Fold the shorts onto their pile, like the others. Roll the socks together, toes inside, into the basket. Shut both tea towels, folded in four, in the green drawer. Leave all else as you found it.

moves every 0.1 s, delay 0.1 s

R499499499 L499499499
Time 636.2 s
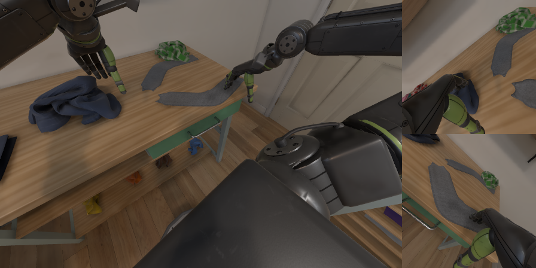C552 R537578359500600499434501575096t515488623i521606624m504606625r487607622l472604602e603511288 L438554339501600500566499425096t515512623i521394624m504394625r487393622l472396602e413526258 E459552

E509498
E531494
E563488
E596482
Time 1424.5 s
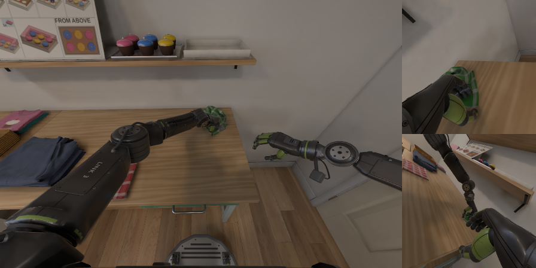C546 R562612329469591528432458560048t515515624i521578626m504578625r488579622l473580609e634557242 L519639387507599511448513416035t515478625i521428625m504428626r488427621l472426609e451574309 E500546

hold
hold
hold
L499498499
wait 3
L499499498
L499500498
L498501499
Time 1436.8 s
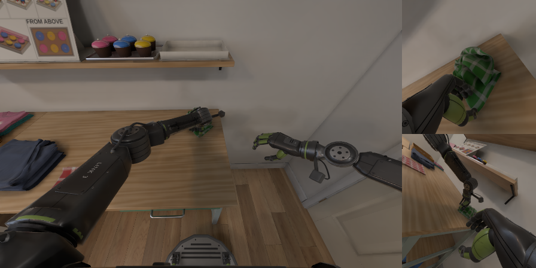C546 R562612329468591528432458560048t515515624i521578626m504578625r488579622l473580609e634557242 L497639386500600501537500407032t515477624i521430625m504430625r488429622l472428609e452574309 E500546

hold
L499499499
L499501499
L499502498
L499503498
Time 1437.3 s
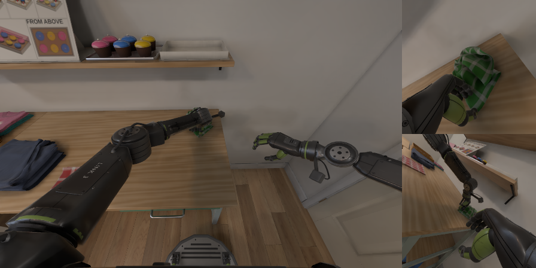C546 R562612329468591528432458560048t515515624i521578626m504578625r488579622l473580609e634557242 L497640386500600501537501407032t515477624i521430625m504430625r488429622l472428609e452575309 E500546

L499503499
L499503499
hold
L499503498i500499500m500499501
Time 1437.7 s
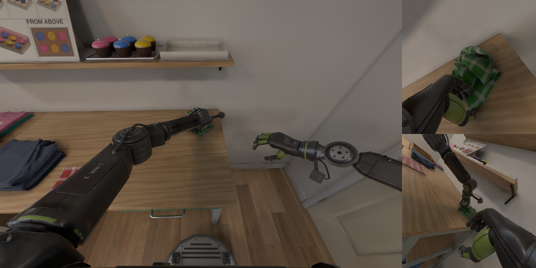C546 R562612329468591528432458560048t515515624i521578626m504578625r488579622l473580609e634557242 L497641386500600501537501407031t515477624i521431625m504431625r488429622l472428609e452575309 E500546

hold
L499503498i499498500
Lt500498500i500501500m500499501r500506500l500505500
Lt500493499i500503500m500501500
Lt501490498i500505499
Lt501493499m500501500r500502500l501503500
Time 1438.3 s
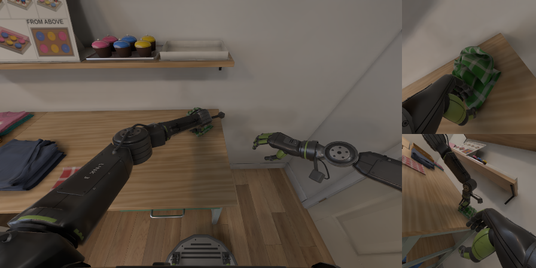C546 R562612329468591528432458560048t515515624i521578626m504578625r488579622l473580609e634558242 L497641386500600502537502407025t515473623i521433625m504432624r488434622l472432609e452575309 E500546

Lt500498500i500502500r500502500
Lt500498500i500502500m500502501r500502500l500502500
L499503497t501487496i500508498m500505500r500502500l500502500
Lt502475490i499514495m501509498r500502500
Lt502477490i499514496m501508498r500502500l500502500
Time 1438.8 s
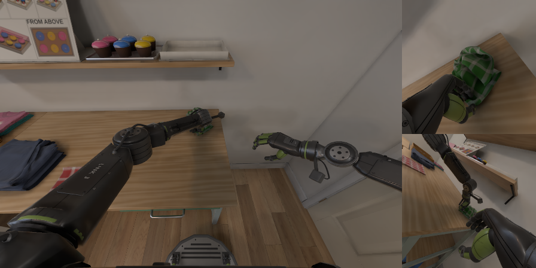C546 R562612329468591528432458560048t515515624i521578626m504578625r488579622l473580609e634557242 L497641386500600502536502407013t516464622i521438624m504434624r488437622l473435609e452575309 E500546

Lt502484493m500507499r500503500l500503500
L500502497i500512496r500503500l500503500
L500503497t502484492i500513495m500506499r500504500l500504500
Lt502482491i500514495m500507498r500504500l500504500
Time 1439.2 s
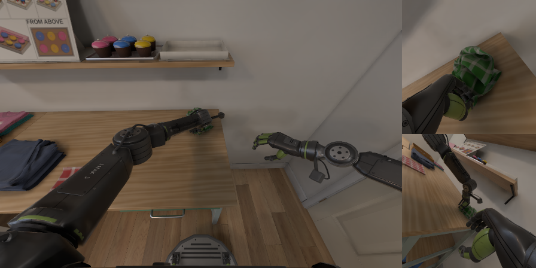C546 R562612329468591528432458560048t515515624i521578626m504578625r488579622l473580609e634557242 L497641386500600501536501407000t516455620i520442624m504440623r488440622l473438609e452575309 E500546

hold
Li499515495
Lt502481491m501507499r500501500l500501500
Li499515494m501507498r500502500l500502500
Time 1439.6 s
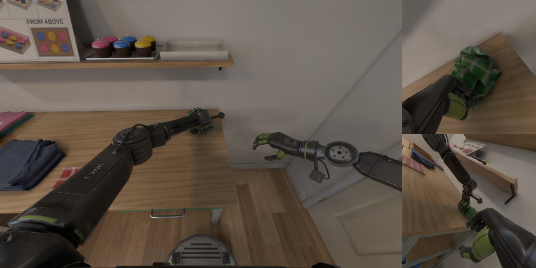C546 R562612329468591528432458560048t515515624i521578626m504578625r488579622l473580609e634557242 L497641386500600502537502407000t517455620i521443624m504442623r488444622l473442609e453575309 E500546

Lt502479490i499516494m501507498
Lm500507498r500502500l500502500
Li499517493
Lt502478489m500508497r500502500l500502500
L499503497i500518493
hold
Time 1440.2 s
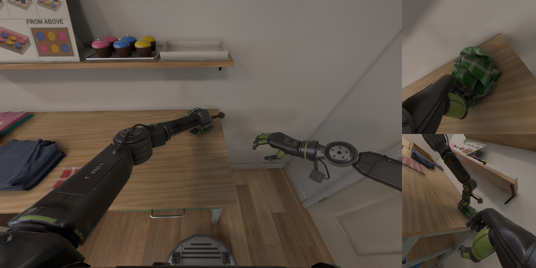C546 R562612329468591528432458560048t515515624i521578626m504578625r488579622l473580609e634558242 L497641387500600502536502407000t516455621i520443625m504443624r488448622l473446609e452575309 E500546

Lm501508497r500501500
Lt502477488m501508497l500501500
Li497518493r500501500
Lm500508497
Lt502476487i497518492l500501500
Lt502475487m500509496r500501500
hold
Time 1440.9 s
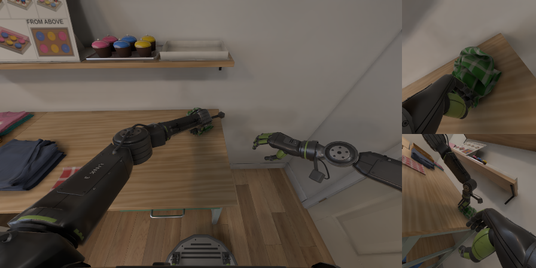C546 R562612329468591528432458560048t515515624i521578626m504578625r488579622l473580609e634557242 L497641386500600502537501407000t517456622i522445626m504445625r488450622l473448609e452575309 E500546

hold
L499494498i497518492
L499488496500500501500l500501500
L499482496503501502500
L499480495506503503500t504475487
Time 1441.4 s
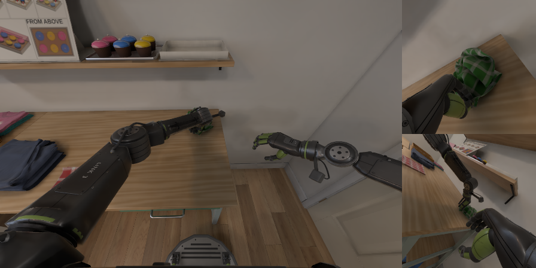C546 R562612329468591528432458560048t515515624i521578626m504578625r488579622l473580609e634557242 L497638385499600502536502407000t515455622i516444626m504446624r488450622l473448610e451574309 E500546

L499478495508504503500i503520492
L500478494508503502500
L500477494507503502500r500501500
L499477493506504502500i501520491
